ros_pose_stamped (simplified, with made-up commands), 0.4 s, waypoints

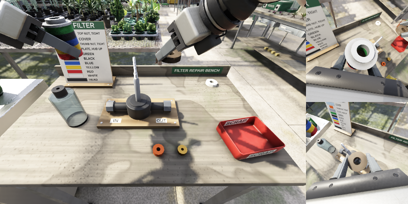R 440 -42 264, 53 47 -70, 66 -75 0, 53. L 449 212 269, 50 -50 -71, -70 -71 0, 54. Base. Head 0 43. Camera 123 0 391, 73 0 -69, 0 -100 0
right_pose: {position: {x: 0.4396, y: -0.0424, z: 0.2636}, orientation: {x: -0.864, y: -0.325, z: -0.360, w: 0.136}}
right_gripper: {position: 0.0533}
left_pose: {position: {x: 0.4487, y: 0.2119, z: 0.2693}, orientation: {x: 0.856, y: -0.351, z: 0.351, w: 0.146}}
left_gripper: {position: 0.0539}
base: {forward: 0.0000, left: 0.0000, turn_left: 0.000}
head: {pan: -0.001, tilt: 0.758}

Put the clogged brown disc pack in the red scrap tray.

right_pose: {position: {x: 0.4015, y: -0.1647, z: 0.1910}, orientation: {x: -0.877, y: -0.290, z: -0.364, w: 0.122}}
right_gripper: {position: 0.0464}
left_pose: {position: {x: 0.4487, y: 0.2119, z: 0.2704}, orientation: {x: 0.856, y: -0.351, z: 0.351, w: 0.146}}
left_gripper: {position: 0.0479}
